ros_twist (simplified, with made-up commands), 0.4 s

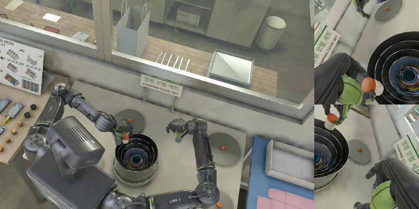R 520 -169 252, 0 0 -100, 25 97 0, 36, tips 15 11 124, 15 82 125, 6 43 74, -10 40 66, -21 39 59. L 386 30 228, 3 4 -100, -91 42 -1, 15, tips 14 -27 124, 15 -68 126, 7 -45 63, -10 -43 56, -22 -42 50. Base. Camera -200 -408 1441, 56 27 -78, 55 -83 9

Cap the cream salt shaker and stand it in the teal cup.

right_twist: {linear: {x: 0.000, y: -0.001, z: 0.000}, angular: {x: 0.00, y: 0.00, z: 0.00}}
right_gripper: {position: 0.036}
right_thumb: {thumb_x: 0.000, thumb_y: 0.000, thumb_z: 0.000}
right_index: {index_x: 0.000, index_y: 0.000, index_z: 0.000}
right_middle: {middle_x: 0.000, middle_y: 0.000, middle_z: 0.000}
right_ring: {ring_x: 0.000, ring_y: 0.000, ring_z: 0.000}
right_little: {little_x: 0.000, little_y: 0.000, little_z: 0.000}
left_twist: {linear: {x: -0.021, y: -0.154, z: -0.144}, angular: {x: 0.00, y: 0.00, z: 0.00}}
left_gripper: {position: 0.000}
left_thumb: {thumb_x: 0.000, thumb_y: 0.000, thumb_z: 0.000}
left_index: {index_x: 0.000, index_y: 0.000, index_z: 0.000}
left_middle: {middle_x: 0.000, middle_y: 0.000, middle_z: 0.000}
left_ring: {ring_x: 0.000, ring_y: 0.000, ring_z: 0.000}
left_little: {little_x: 0.000, little_y: 0.000, little_z: 0.000}
cmd_vel: {linear: {x: 0.000, y: 0.000}, angular: {z: 0.000}}
